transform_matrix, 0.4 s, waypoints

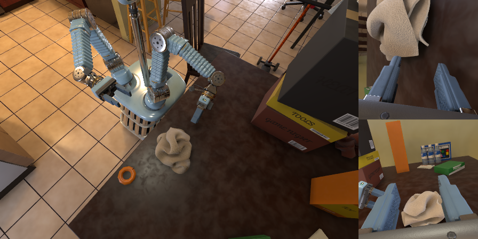R 332 269 234, -7 99 8, 100 7 3, 55. L 146 524 65, 84 10 -54, -54 -7 -84, 49. Camera 514 657 795, -39 -24 -89, -60 80 5
right matrix: -0.028 0.997 -0.069 0.332 -0.078 0.067 0.995 0.269 0.997 0.033 0.076 0.234; gripper: 0.055
left matrix: 0.122 -0.536 0.835 0.146 -0.992 -0.066 0.103 0.524 0.000 -0.842 -0.540 0.065; gripper: 0.049

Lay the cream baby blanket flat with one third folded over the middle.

right matrix: -0.027 0.997 -0.069 0.332 -0.078 0.067 0.995 0.269 0.997 0.033 0.076 0.234
left matrix: 0.036 -0.437 0.899 0.189 -0.999 -0.016 0.033 0.548 0.000 -0.899 -0.437 0.041; gripper: 0.060
